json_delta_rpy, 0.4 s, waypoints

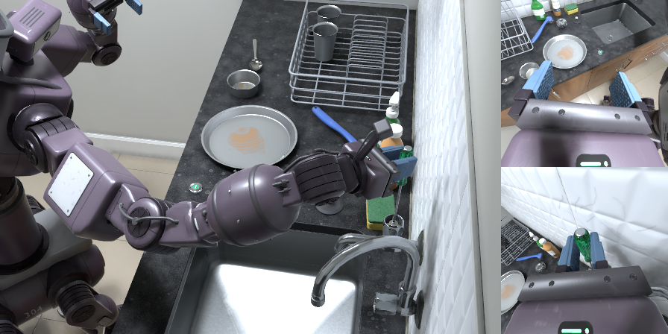R 615 -845 416, 97 -10 -23, -10 -99 0, 21. L 491 33 316, 24 -90 -37, -97 -21 -11, 94. Camera -43 -1399 1210, 38 61 -69, 83 -56 -3

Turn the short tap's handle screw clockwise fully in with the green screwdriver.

{"right": {"position": {"x": 0.6, "y": 0.3, "z": -7.6}, "rotation": {"roll": 0.0, "pitch": 0.0, "yaw": -1.3}, "grip": 0.01}, "left": {"position": {"x": 0.2, "y": 0.3, "z": -0.4}}}
